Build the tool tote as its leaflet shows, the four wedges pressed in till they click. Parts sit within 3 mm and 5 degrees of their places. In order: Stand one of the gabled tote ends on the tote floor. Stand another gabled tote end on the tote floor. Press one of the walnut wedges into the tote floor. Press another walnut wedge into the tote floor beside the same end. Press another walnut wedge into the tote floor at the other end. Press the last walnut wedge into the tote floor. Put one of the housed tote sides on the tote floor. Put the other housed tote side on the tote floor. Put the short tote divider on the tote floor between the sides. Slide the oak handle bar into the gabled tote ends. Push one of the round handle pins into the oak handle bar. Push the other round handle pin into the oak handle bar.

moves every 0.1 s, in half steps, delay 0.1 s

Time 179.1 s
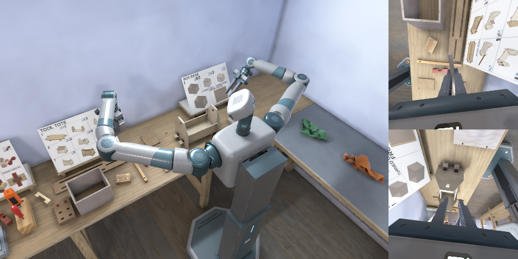C546 R564795621446577466554500416032e671748596 L390803536499600500423499564008e405747451

L646500576500464498500e514494579
L648500573502464498500e517492584
L648498573502462498500e522490587
L648498573502462498500
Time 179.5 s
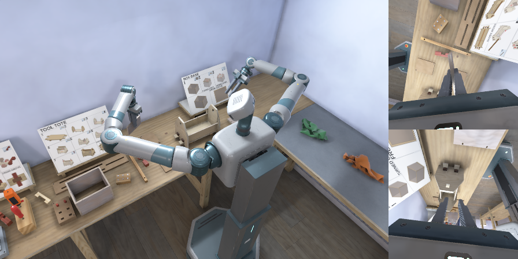C546 R564795622446577466554500416032e671748596 L414803549499600500411499546008e406746463

L648498573500462498500
L648498575500462498500
L646498574500462500500e546490613
L646500574502462500500e552488611
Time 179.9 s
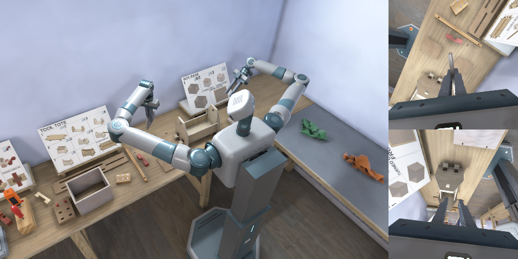C546 R564795622446577466554500416032e671748596 L438803562500600499403500526008e411744479

L645500572502462500500e561486613
L646500574502462500500
L645498572502462500500
L646498574502464498500
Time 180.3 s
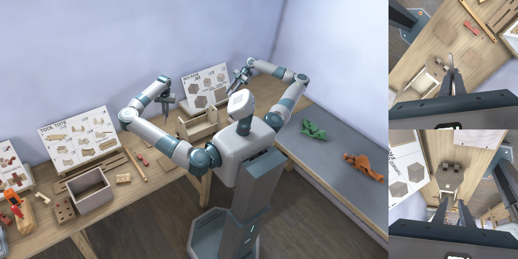C546 R565795622446577466554500416032e671748596 L465803576499600500400499502008e424742502

L646498574502464498500
L646498574502462498500e600490607
L645498572502462500500
L645498572502462500500
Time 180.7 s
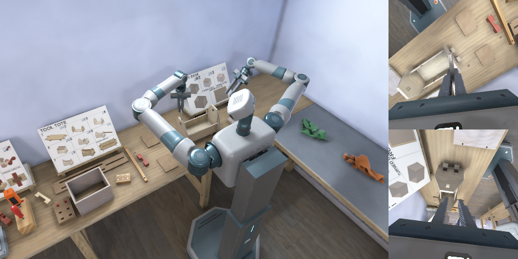C546 R564795622446577466554500416032e671748596 L486803587500600499401500483008e435741515

L645498572502462500500
L641504571502464500500
L625524562502466500500e620512575
L602548551502470502500
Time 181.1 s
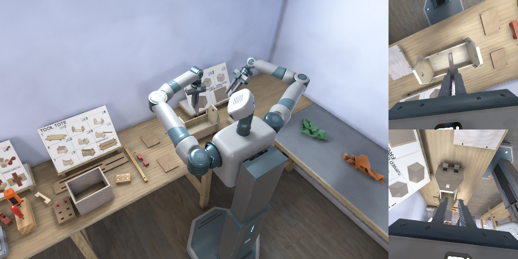C546 R565795622446577466554500416032e671748596 L510804599500600499407500462008e454740531

L567574532502478500500
L537590516502484500500
L513600505502490500500
L502602500502492500500
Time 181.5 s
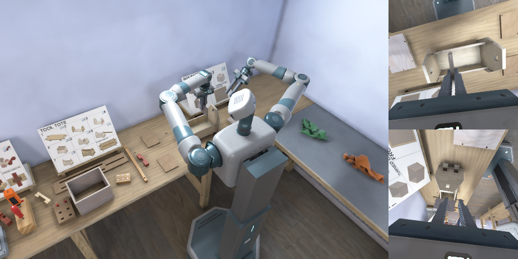C546 R565795622446577466554500416032e671748596 L521818605500600499413499450008e468748539

L500602498502492500500e505560505
L499598496502492500500e505556503
L499578496
L499554496
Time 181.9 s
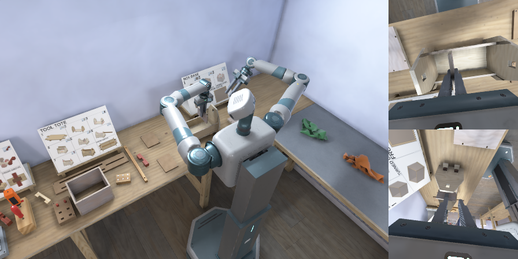C546 R565795622446577466554500416032e671748596 L521834605500600500416500446008e468757539

hold
L497510497
hold
hold
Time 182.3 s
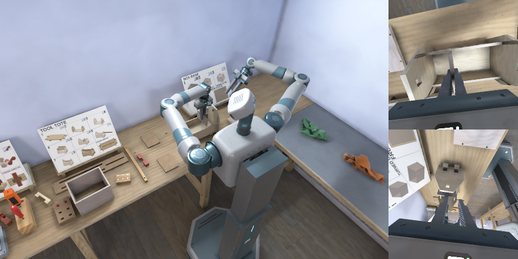C546 R565795622446577466554500416032e671748596 L521838605500600500416500446008e468759539

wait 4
L499498494
hold
hold
hold
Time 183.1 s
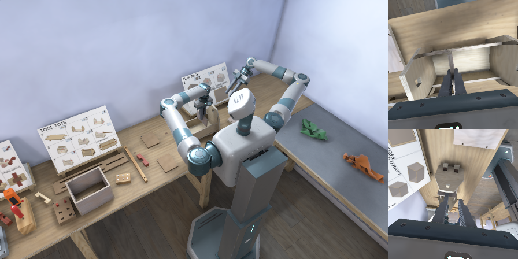C546 R565795622446577466554500416032e671748596 L521838605500600500416500446008e468759539

hold
L503498495
L505500495500502500500
L505502495
L503504495
L499506496
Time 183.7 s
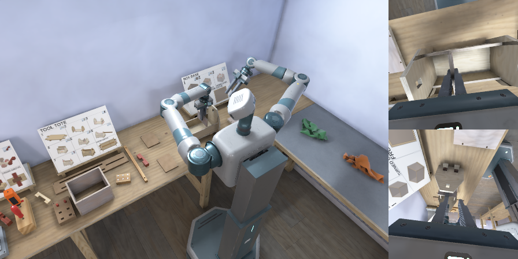C546 R565795622446577466554500416032e671748596 L522839605500600500415500447008e468760539

L499508496
L499508496
L499508496
L499508496
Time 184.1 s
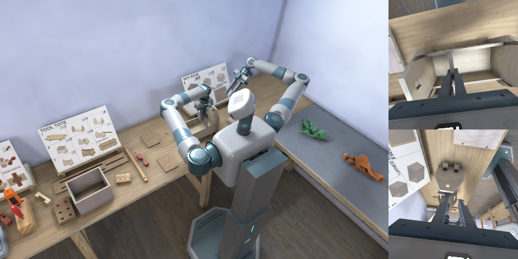C546 R565794621446577466554500416032e671748596 L522840605499600501415500447008e468760539

hold
hold
L499498496
L499486496
L499476496
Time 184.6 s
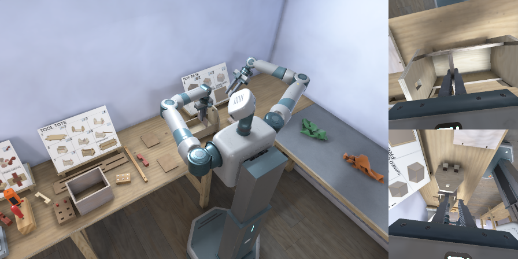C546 R565795622446577466554500416032e671748596 L522840605499600501415500447008e468760539

L499468496
L499480496502500502500
L501496496
L499506496
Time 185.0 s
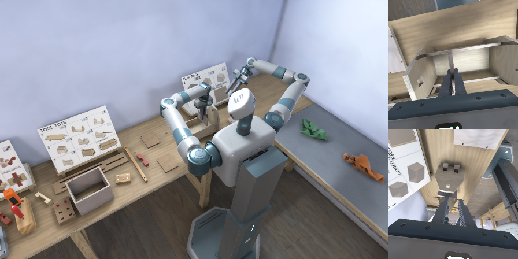C546 R564795622446577466554500416032e671748596 L522836605500600500415500447008e468758539

L500506498
hold
hold
hold
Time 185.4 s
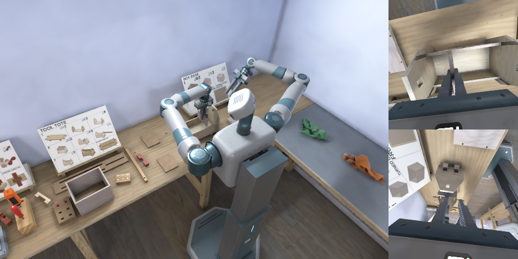C546 R565795622446577466554500416032e671748596 L522838605499600501415500447008e468759539

L501502496
L503506497
L502510498
L502508498
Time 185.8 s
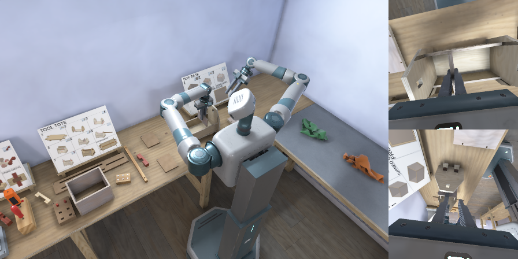C546 R565795622446577466554500416032e671748596 L522838605499600501415500447008e468759539

L500508498
L499508496
L499508496
L499510496
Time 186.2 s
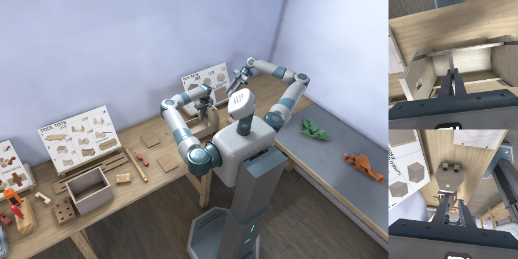C546 R565795622446577466554500416032e671748596 L522840605499600501415500447008e468761539

hold
L499508496500500500500
L499508496
hold
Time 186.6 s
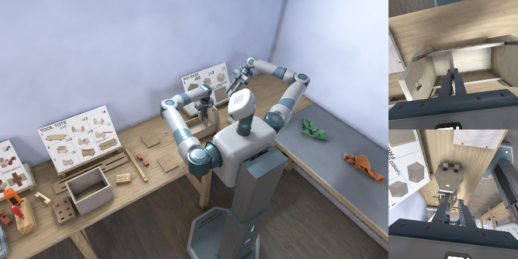C546 R565794621446577466554500416032e671748596 L522840605498600503415500447008e468761539

hold
L499496496
L499486496
L499474496e505482503
L499468496
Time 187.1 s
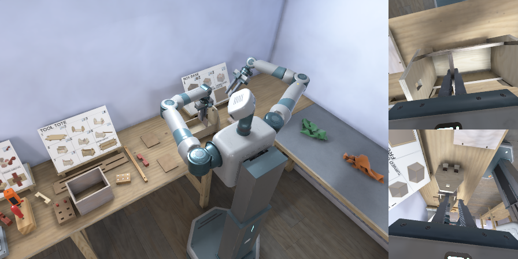C546 R564795622446577466554500416032e671748596 L522839605499600501415500447008e468761539

L499478494
L498496492502500502500
L497506495
hold
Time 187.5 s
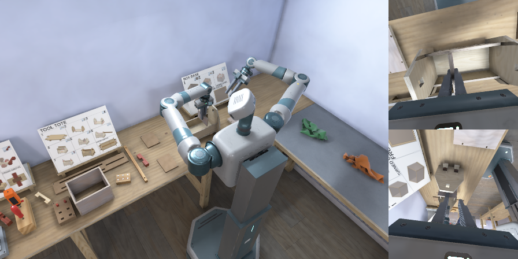C546 R565794621446577466554500416032e671748596 L522837604499600502415500447008e468758539

hold
L500498498
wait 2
L499502496500500498500
L499506496498500498500
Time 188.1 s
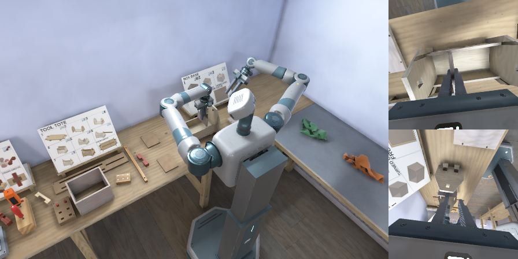C546 R565795622446577466554500416032e671748596 L522838604498600502415500447008e467758539

L499508496
L499508496
L499508496
L499508496
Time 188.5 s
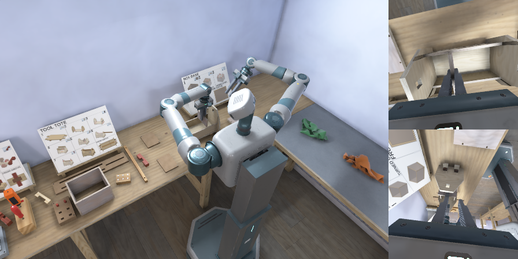C546 R564795622446577466554500416032e671748596 L522839604499600501415500447008e468759539

L499508496
L499508496
hold
L497508497
